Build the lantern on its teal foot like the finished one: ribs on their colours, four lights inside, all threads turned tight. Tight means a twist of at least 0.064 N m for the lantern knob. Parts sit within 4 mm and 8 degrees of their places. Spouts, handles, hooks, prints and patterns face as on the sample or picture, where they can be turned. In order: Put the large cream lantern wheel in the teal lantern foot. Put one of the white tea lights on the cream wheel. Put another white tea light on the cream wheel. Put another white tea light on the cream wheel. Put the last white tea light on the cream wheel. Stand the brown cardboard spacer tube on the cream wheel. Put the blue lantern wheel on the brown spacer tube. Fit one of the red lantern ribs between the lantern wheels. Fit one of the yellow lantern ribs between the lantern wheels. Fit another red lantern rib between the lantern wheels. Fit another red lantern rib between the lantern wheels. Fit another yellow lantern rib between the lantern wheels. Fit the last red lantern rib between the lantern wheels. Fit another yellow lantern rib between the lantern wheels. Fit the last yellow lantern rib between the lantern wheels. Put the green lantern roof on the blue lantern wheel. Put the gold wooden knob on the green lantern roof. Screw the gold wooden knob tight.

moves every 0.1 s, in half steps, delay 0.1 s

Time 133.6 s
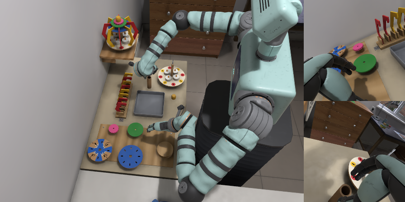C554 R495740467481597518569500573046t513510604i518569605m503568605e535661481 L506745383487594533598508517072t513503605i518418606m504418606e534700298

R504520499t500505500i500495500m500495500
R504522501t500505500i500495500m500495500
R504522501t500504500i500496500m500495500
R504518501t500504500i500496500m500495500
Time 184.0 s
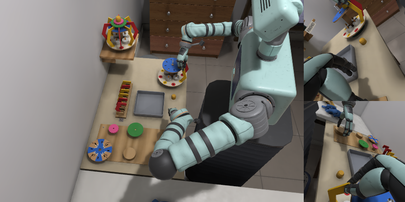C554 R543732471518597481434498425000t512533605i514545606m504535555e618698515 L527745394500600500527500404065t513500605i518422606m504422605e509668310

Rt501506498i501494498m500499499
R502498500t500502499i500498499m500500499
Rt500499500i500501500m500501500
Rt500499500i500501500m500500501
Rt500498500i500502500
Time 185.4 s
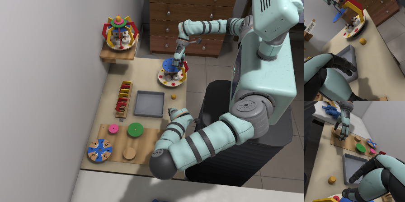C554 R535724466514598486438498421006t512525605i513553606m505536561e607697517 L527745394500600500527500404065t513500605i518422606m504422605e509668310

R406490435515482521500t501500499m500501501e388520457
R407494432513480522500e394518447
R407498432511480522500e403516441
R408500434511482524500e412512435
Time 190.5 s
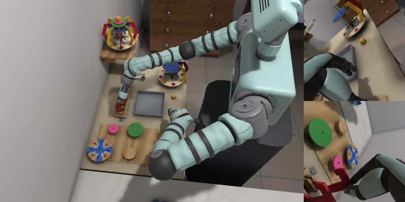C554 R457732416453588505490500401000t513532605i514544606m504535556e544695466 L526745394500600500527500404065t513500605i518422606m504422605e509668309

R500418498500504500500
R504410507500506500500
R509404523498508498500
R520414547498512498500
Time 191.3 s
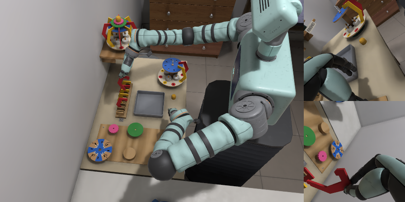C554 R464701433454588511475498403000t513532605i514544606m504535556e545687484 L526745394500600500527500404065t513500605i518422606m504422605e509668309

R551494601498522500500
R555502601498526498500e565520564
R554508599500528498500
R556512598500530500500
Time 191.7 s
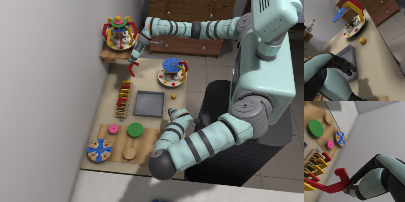C554 R475700455456588518458497409000t513532605i514544606m504535556e558690500 L526745394500600500527500404065t513500605i518422606m504422605e509668309

R558516596500532500500
R559522593500534500500e583516541
R561526591500536500500e585518533
R564530586500538500500e588516528
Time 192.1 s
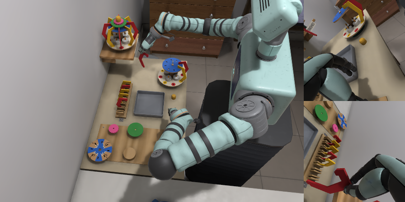C554 R488704476461588527437496423000t513532605i514544606m504535556e575693511 L527745394500600500527500404065t513500605i518422606m504422605e509668309

R567534582500540500500e588516520
R570538577500542500500e590520511
R574544568500544500500e590522501
R579550554500546500500e587530487
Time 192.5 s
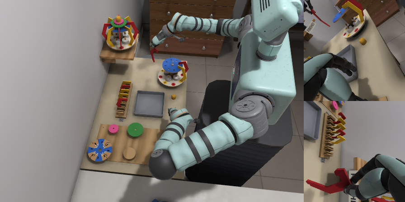C554 R503712494471588537416495445000t513532605i514544606m504535556e596697516 L527745394500600500527500404065t513500605i518422606m504422605e509668309

R582554539500548500500
R578556518502548500500
R569554497502544498500
R549542489500532498500
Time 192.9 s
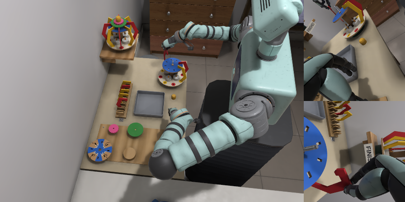C554 R520724501485588545403495477000t513532605i514544606m504535556e614704511 L527745394500600500527500404065t513500605i518422606m504422605e509668309

R528524490500518500500
R513510493502508500500
R505502497
hold
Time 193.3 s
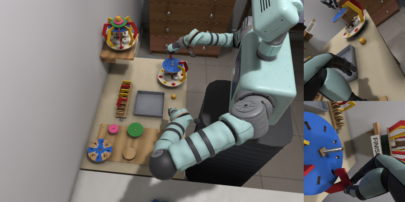C554 R526729499491588546401495489000t513532605i514544606m504535556e620710505 L526745394500600500527500404065t513500605i518422606m504422605e509668310

hold
hold
R502498498
R501498496
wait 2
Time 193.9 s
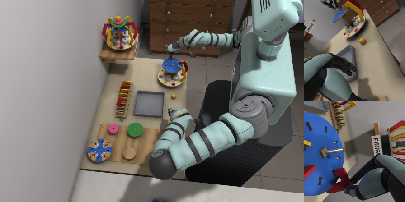C554 R526729499491588546401496489000t513532605i514544606m504535556e620710504 L527745394500600500527500404065t513500605i518422606m504422605e509668310

hold
R500498500
R500498500500500498500
R500500498
R500500498500500498500
hold
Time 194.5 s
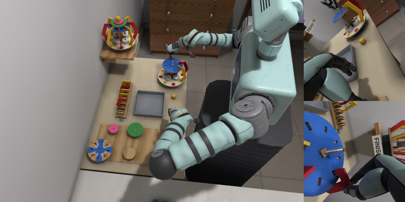C554 R525730499492588546401497489000t513532605i514544606m504535556e619711504 L527745394500600500527500404065t513500605i518422606m504422605e509668310

hold
R502496500
hold
R502500500
R502502500
R502504500
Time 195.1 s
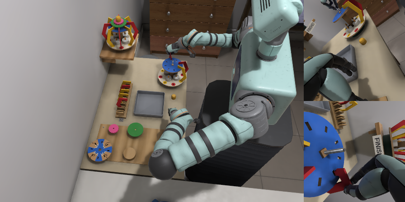C554 R525730499492588546401497489000t513532605i514544606m504535556e619711504 L527745394500600500527500404065t513500605i518422606m504422605e509668310

R502506500
R502506500
R502504500
R502502500
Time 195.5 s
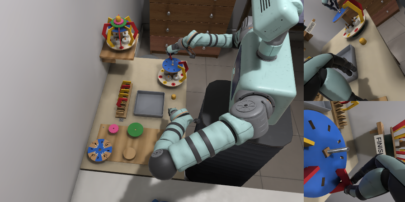C554 R525732499492588546401497489000t512532605i514544606m504535556e619711504 L527745394500600500527500404065t513500605i518422606m504422605e509668310

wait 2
Rt501506498i501494498m500499499
R502498500t500502499i500498499m500500499
Rt500499500i500501500m500501500
R502496500t500499500i500501500m500500501
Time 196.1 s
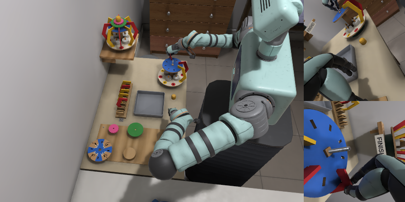C554 R525732499492588546401497489000t512531605i514544606m504535555e619711504 L527745394500600500527500404065t513500605i518422606m504422605e509668310

Rt500498500i500502500
Rt500497500i499502500
R502492498t500494500i499507500m500500501
R502486498t501496500i499507500m501500502
R500476498498502500500t501498500
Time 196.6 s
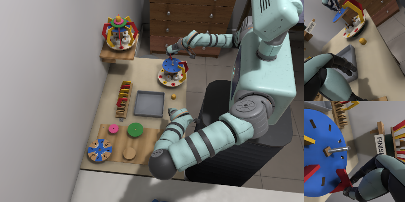C554 R525732499493588546401497489001t512528605i513547606m504535556e619711504 L527745394500600500527500404065t513500605i518422606m504422605e509668310

R493466495496508499500m500502504
R478458482489520498500m500501503
R461456472484532500500m500501503
R442462458476544503500
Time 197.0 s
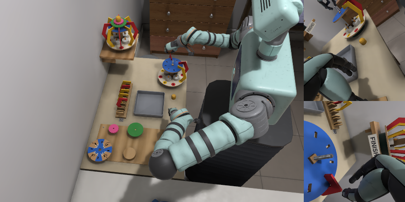C554 R523725497496590542400497497006t513526605i513553606m505536560e612713503 L527745394500600500527500404065t513500605i518422606m504422605e509668310

R429470446470554504500
R425480439471556506500m500501501
R428488434472558510500
R430496433473558516500e420494423
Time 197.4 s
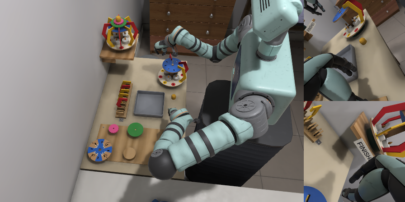C554 R508720486506597522406498535006t513526605i513553606m505536562e585720484 L526745394500600500527500404065t513500605i518422606m504422605e509668310

R430502433475558518500e433480457
R431508437476558522500e443480455
R431512439479558525500e450484441
R431516437481558527500e456482438
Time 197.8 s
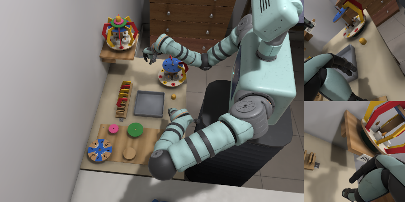C554 R492720471498600500431499572007t513526605i513553606m505537562e570718469 L526745394500600500527500404065t513500605i518422606m504422605e509668310

R431518435484558528500e459476443
R431522435486558532500e457470460
R431528439491556533500e451462474
R436534449493554532500e445452481
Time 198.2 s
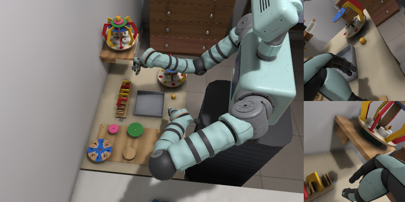C554 R475724456476597493469499595007t513526605i513553606m505537562e559712456 L526745394500600500527500404065t513500605i518422606m504422605e509668310

R442534458494550530500e442442480
R457528473497538523500e453448482
R474520485499524515500e466460487
R489510496500512508500
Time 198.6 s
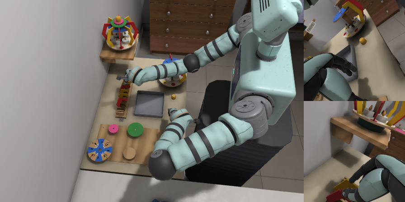C554 R462731446456590503505499600007t513526605i513553606m505537562e548701451 L526745394500600500527500404065t513500605i518422606m504422605e509668310

hold
R505498505498500500500
hold
hold
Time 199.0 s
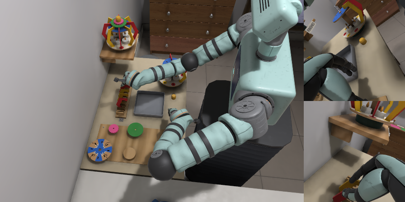C554 R460733445453588505510500599007t513526605i513553606m505537562e546699450 L526745394500600500527500404065t513500605i518422606m504422605e509668310

hold
hold
R502496502
R503496503
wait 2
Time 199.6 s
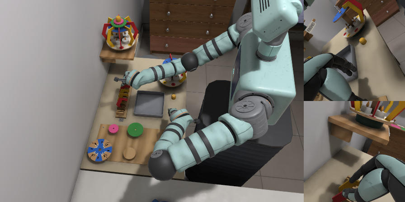C554 R460733446453588505510500599007t513526605i513553606m505537562e546699450 L526745394500600500527500404065t513500605i518422606m504422605e509668309

hold
R502508502t500506500i501494500
R504520501e495494505
R504520501t500506500i501494500e495494507
R504514501t500505500i501494500e495494503
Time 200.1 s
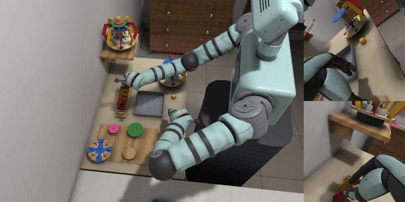C554 R460736446453588505510500599001t513529605i513549606m505537562e546698451 L526745394500600500527500404065t513500605i518422606m504422605e509668309

R504506501t500505500i501494500e494498501
R504500501500502498500t500502499i500497499
Rt500505497i500494497m500500499
Rt501508496i501494497m500500497
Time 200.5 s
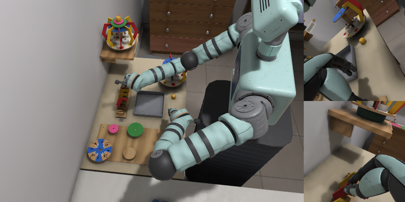C554 R460738446454589505511500599000t513532605i514545606m505537562e546698451 L526745394500600500527500404065t513500605i518422606m504422605e509668309

Rt501510497i501496498
Rt501509497m500500497
Rm500500497
hold
Rm499499499
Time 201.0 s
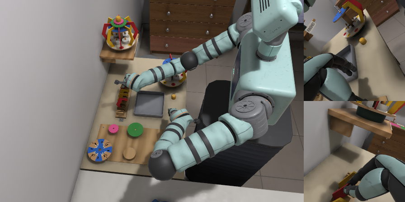C554 R460738446454589505511500599000t513531605i514543605m505537558e545698451 L526745394500600500527500404065t513500605i518422606m504422605e509668309

Rt500507498i500498499m499499499
hold
Rm500499499
hold
Rm500499499
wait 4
R502488502
R502476502e496494511
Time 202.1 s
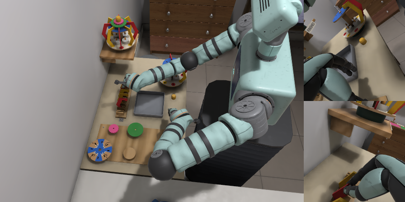C554 R460738446454589505511500599000t513530605i514543605m504535555e545698451 L526745394500600500527500404065t513500605i518422606m504422605e509668309

R504460501e493492516
R506446501500496500500e499498513
R518440500500484500500e516520517
R538442504500472502500e534540535
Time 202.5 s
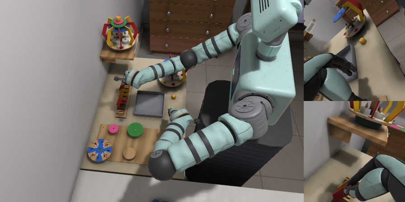C554 R461730446454589505510500600000t512530605i514543605m504535555e545698454 L526745394500600500527500404065t513500605i518422606m504422605e509668309

R563452509500454502500e555556566
R587462512500440502500e573558590
R604478516502432500500e584546611
R609490519502430500500e589524628
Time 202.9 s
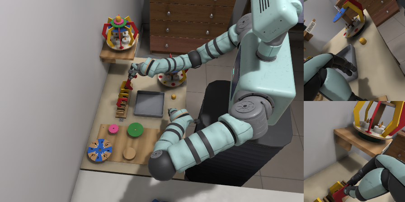C554 R473720446454588489477500597000t512531605i514543605m504535555e557709467 L526745394500600500527500404065t513500605i518422606m504422605e509668309

R609500521502430500500e594500637
R609504523502430500500e601476642
R610508525500428498500
R608514527500428498500
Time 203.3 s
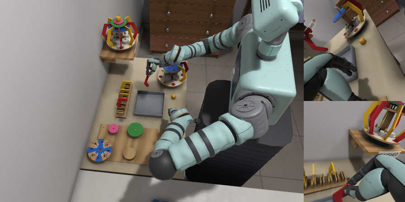C554 R497719450464588469431497573000t512531605i514543605m504535555e578710496 L526745394500600500527500404065t513500605i518422606m504422605e509668309

R603518533500428500500
R598522536500428500500
R587528540498432498500
R569530544498440500500
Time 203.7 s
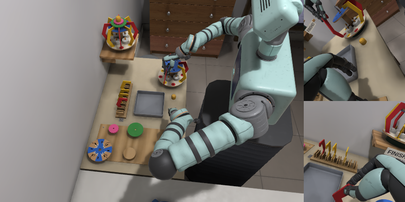C554 R520723456485589456404497527000t512531605i514543605m504535555e604692520 L527745394500600500527500404065t513500605i518422606m504422605e509668309

R543526538498458500500
R520518526498476500500
R507508513500490500500
hold
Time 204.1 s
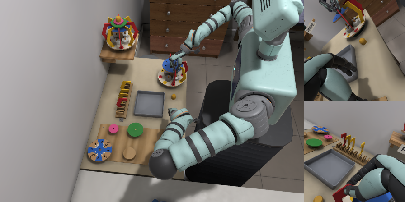C554 R531729464500588452400497494000t512531605i514543605m504535555e612674528 L527745394500600500527500404065t513500605i518422606m504422605e509668310

hold
hold
hold
hold
R501498496
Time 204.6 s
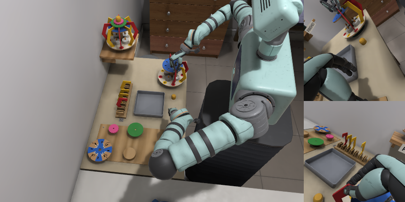C554 R531730465500588453400497493000t512531605i514543605m504535555e612673528 L527745394500600500527500404065t513500605i518422606m504422605e509668310

hold
hold
hold
R502498498502504498500
R500498498501508494500
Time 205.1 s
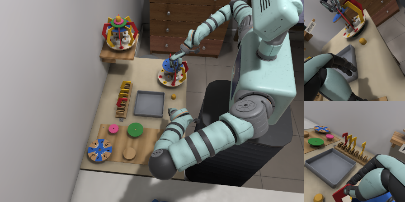C554 R531730464500588453400497493000t512531605i514543605m504535555e612674528 L527745394500600500527500404065t513500605i518422606m504422605e509668310

R499498496501510494500
R499498496501508494500
R500496498501506496500
hold
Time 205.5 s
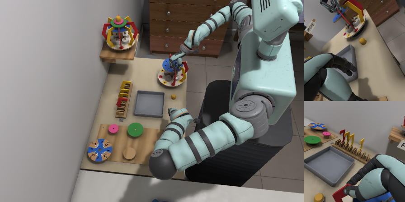C554 R530730464502588453400502500000t512531605i514543605m504535555e611676527 L527745394500600500527500404065t513500605i518422606m504422605e509668310

hold
hold
R502498498
R503500497
R503502497
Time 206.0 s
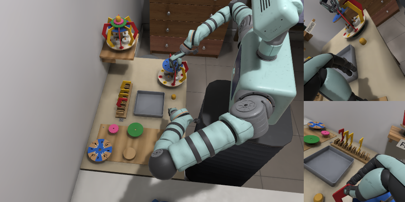C554 R530730464502588453400502501000t512531605i514543605m504535555e611676527 L527745394500600500527500404065t513500605i518422606m504422605e509668310

R502504498
R502506500
R502508500
R502506500
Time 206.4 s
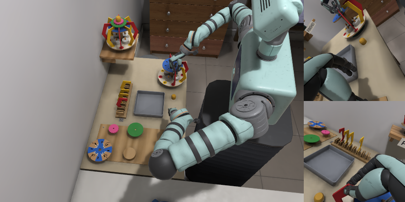C554 R530731464502588453400502501000t512531605i514543605m504535555e612677527 L527745394500600500527500404065t513500605i518422606m504422605e509668310

R502504500
hold
R502500498
hold
hold
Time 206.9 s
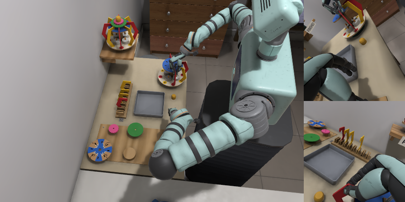C554 R531732464502588453400502501000t512531605i514542605m504535555e612678527 L527745394500600500527500404065t513500605i518422606m504422605e509668310

R502498500t501505499i501496499m500499499
Rt500502500i500499500m500500499
Rt500499500i500501500m500501500
R502498498i500502501m500500501
R502496498t500498500i499502501m500500501
Rt500498500i499503501
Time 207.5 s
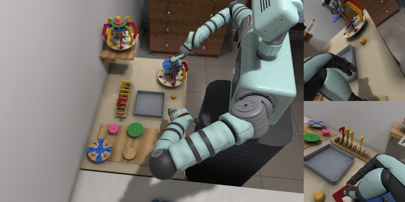C554 R531732464502588453400503501000t512529605i514544606m504535555e612678527 L527745394500600500527500404065t513500605i518422606m504422605e509668310

R502490500t500495499i499506500m500500501
R500484498500498500500t501494499i499510500m501501504
R495476497502496500500t500497500i499508500m501500502
R489468496508492500500t500501500i499505500m500502504
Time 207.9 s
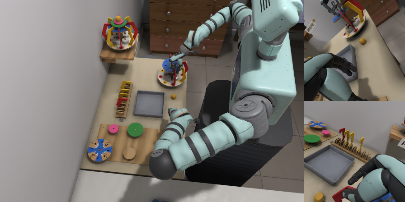C554 R530730464502588453400503500006t512524604i513550606m505535558e611676527 L527745394500600500527500404065t513500605i518422606m504422605e509668310

R467464491517480502500m500501503
R446468485528466504500m500501503
R426476481537454508500
R413484478539448512500m500500501
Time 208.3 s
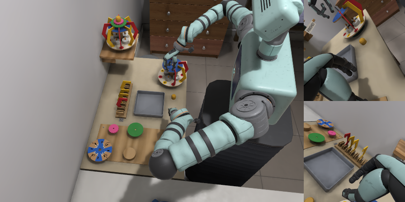C554 R521724462508595469402502481007t512525604i513553606m505536561e600674528 L527745394500600500527500404065t513500605i518422606m504422605e509668310

R411490477541446518500m500500501
R413494478540446522500
R416498480539448526500
R416502480535448529500
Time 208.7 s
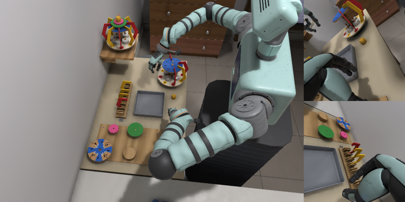C554 R501723459500600502418501443007t512526604i513553606m505536562e577676521 L526745394500600500527500404065t513500605i518422606m504422605e509668310

R416506482532446534500
R417510483529446537500
R417514485523446540500
R419520487520446543500
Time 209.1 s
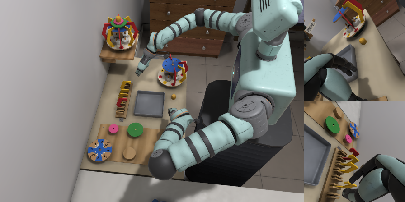C554 R481725455471594519448501415007t512526604i513553606m505536562e564679512 L526745394500600500527500404065t513500605i518422606m504422605e509668310

R426526488516448544500
R432530490511454541500
R452526496507466531500
R473518500503478522500
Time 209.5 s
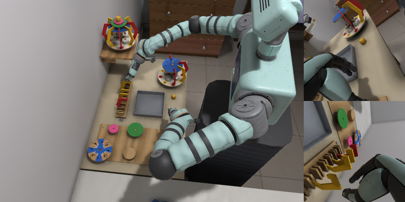C554 R464731452440579511483500402007t512526604i513553606m505536562e557684504 L526745394500600500527500404065t513500605i518422606m504422605e509668309

R490510500501490512500
hold
hold
R502496500500500500500
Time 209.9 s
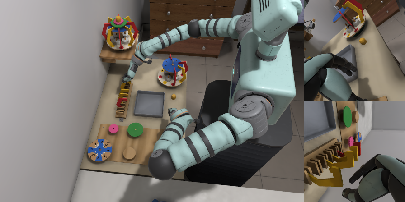C554 R461733452433574507490500401007t512526604i513553606m505536562e557687501 L527745394500600500527500404065t513500605i518422606m504422605e509668309

hold
hold
R502508502t501502500i501495500
R504518501t501505500i501493500
